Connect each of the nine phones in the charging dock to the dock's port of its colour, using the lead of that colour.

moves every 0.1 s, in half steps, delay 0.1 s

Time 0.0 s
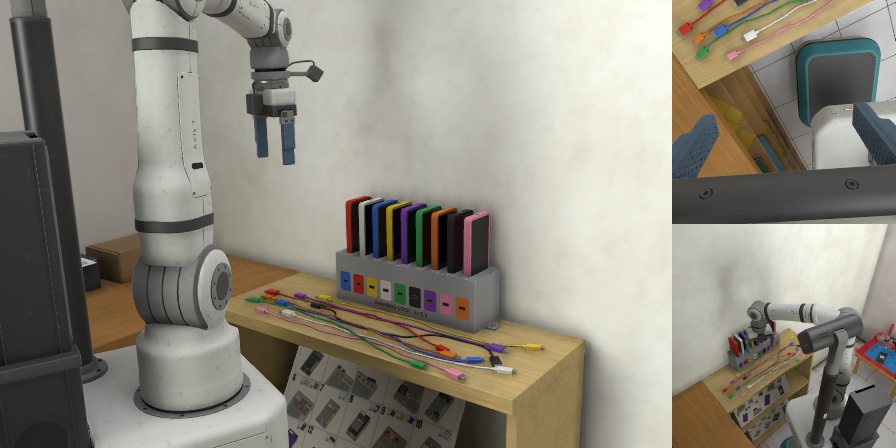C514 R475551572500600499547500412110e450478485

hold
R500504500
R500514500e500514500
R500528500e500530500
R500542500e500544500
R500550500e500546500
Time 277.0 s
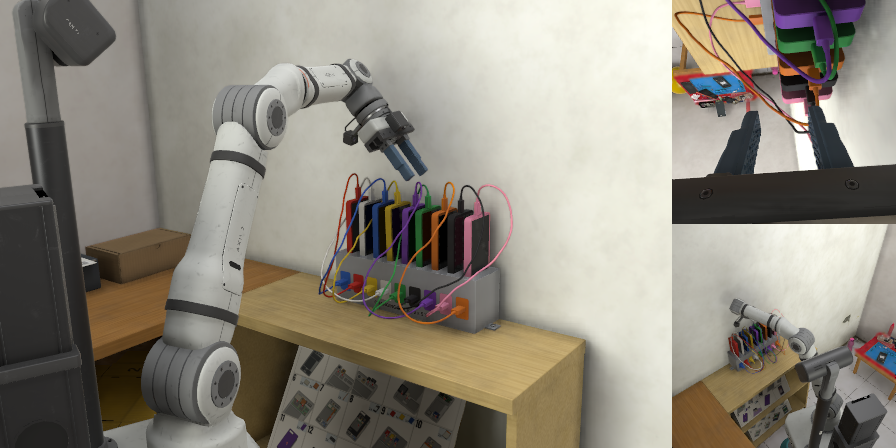C514 R541562583552577463563495578043e471526524

R428496424
R426498423
R426498423
R429500426
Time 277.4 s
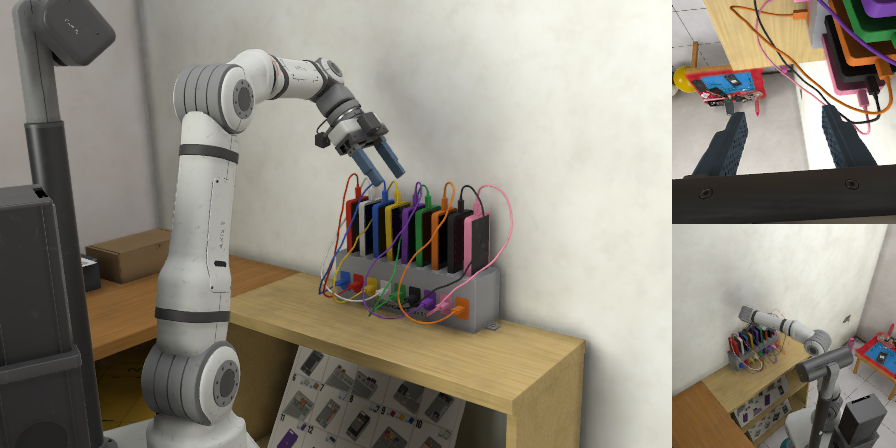C514 R526561568552577463562495578060e461517507

R437500436
R454500454
R472500473
R488500489
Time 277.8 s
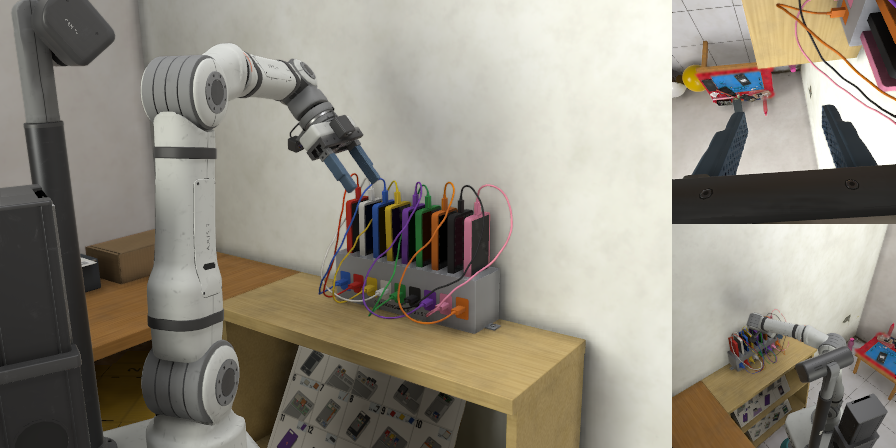C514 R514561556552577463563495578060e453514491

hold
hold
hold
R503500499502506501461
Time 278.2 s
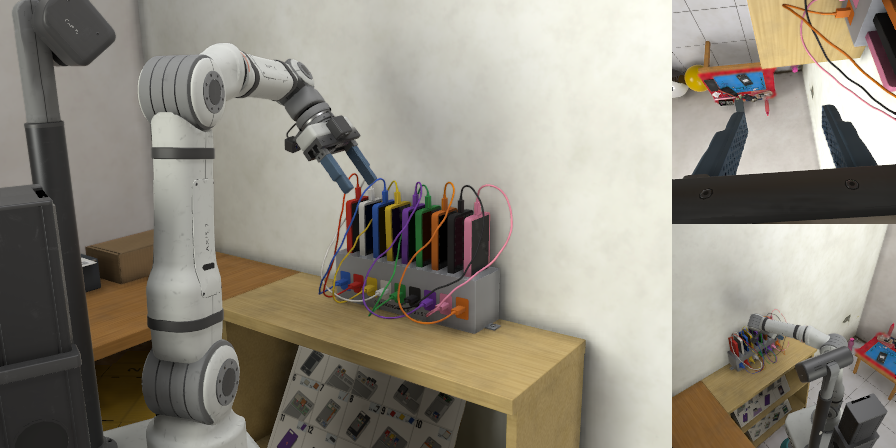C514 R514561556552577463563495578060e453514490

R503502499503512499500
R503504502505524498500
R503506502506532497500
R507508504508538498500
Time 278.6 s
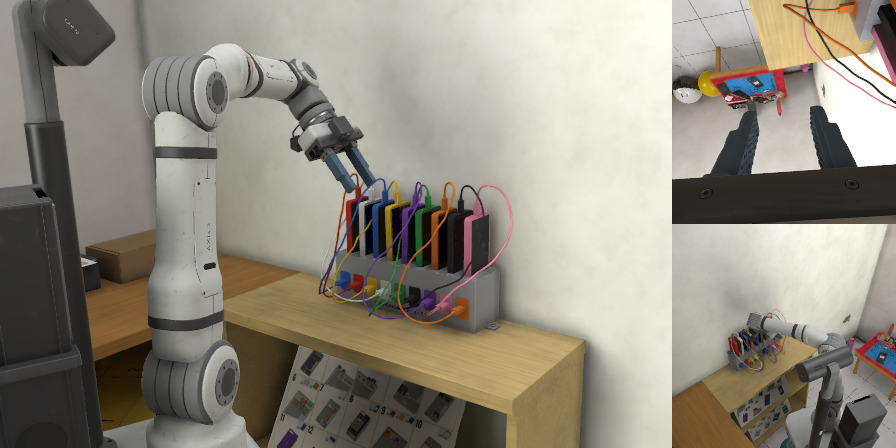C514 R514561556548578459571493570037e454514492

R506508501510538499500
R506508501510540499500
R506508501510540499500
R506508506509540500500
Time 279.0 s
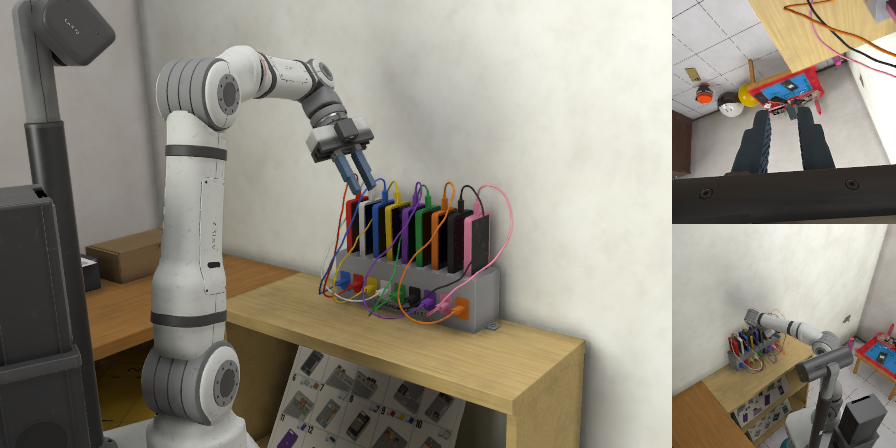C514 R516563556537580453587488548021e457515498

R504508505511538501500
R503508502512538500500
R503508502512540500500
R504506505512540502500
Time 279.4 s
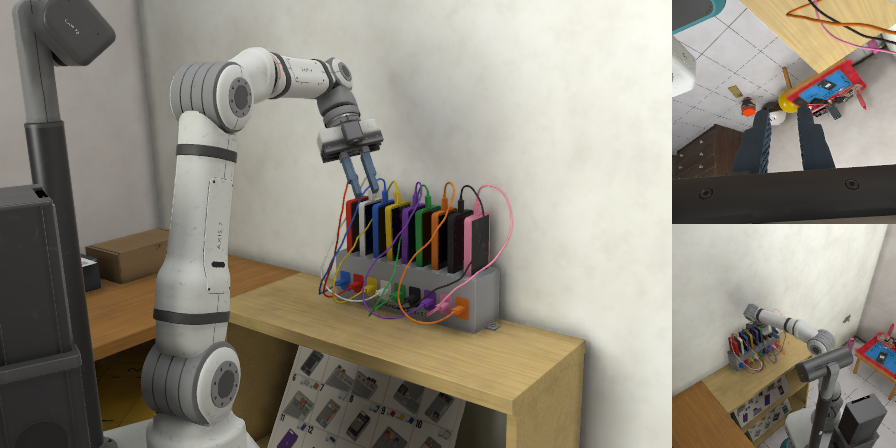C514 R517565557522584451597485518021e461517504

R504506505512538502500
R503506504512538502500
R503506504511538504500
R503504506511538504500
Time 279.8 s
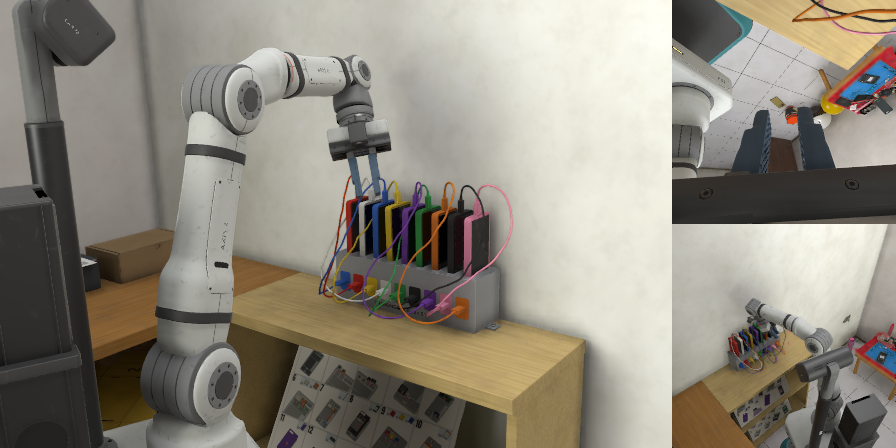C514 R517566558510588453599486494021e464517506

R503504506510538506500
R502502505510540506500
R502502505512540507500
R503500506512538507500
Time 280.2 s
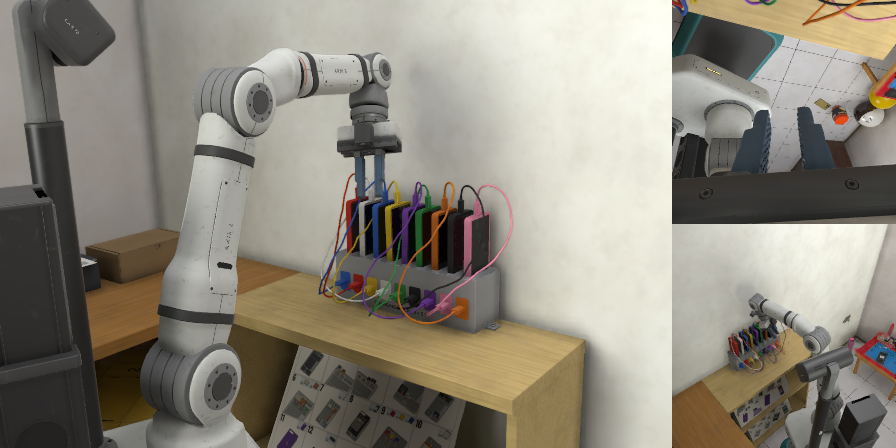C514 R518567559493592461593492463021e468519507

R501498507512538507500
R502498508510538508500
R504498509509538509500
R504498509509538509500
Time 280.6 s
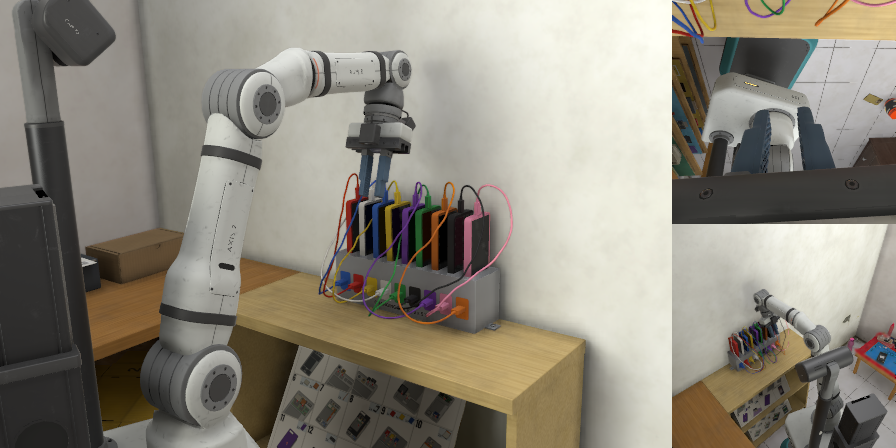C514 R518566561479593471580500440021e472519507

R505498512510538510500
R505496512511538509500
R507496513510538510500
R506494515509540509500
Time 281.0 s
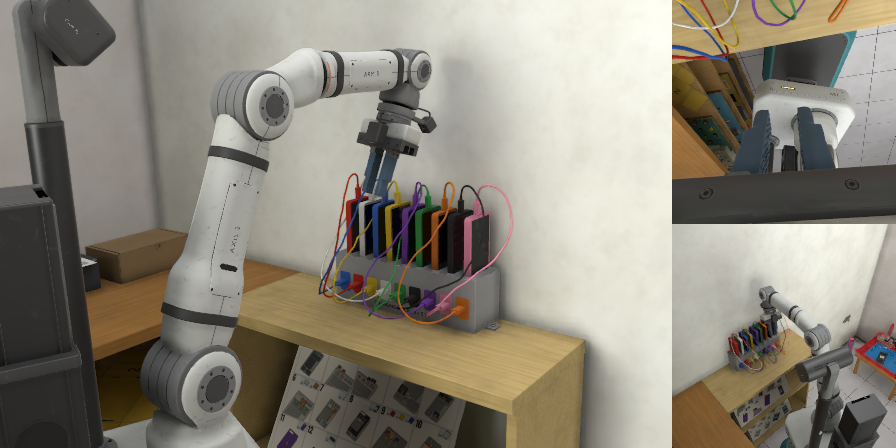C514 R519566563467593485561509421021e475520507

R506494517508538511500
R506494517508538511500
R509494516508538511500
R510494519509540509500
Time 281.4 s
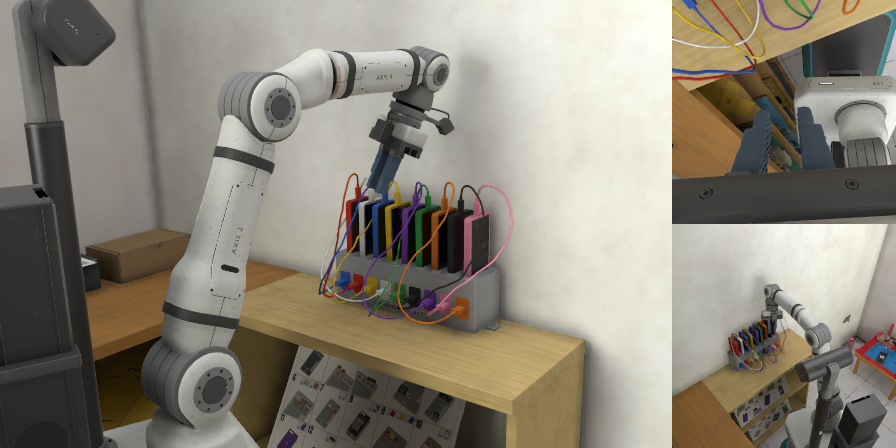C514 R521564567458591500537517409021e477520506

R511494522508538511500
R512494523508538511500
R514494524508538511500
R514490524508540511500
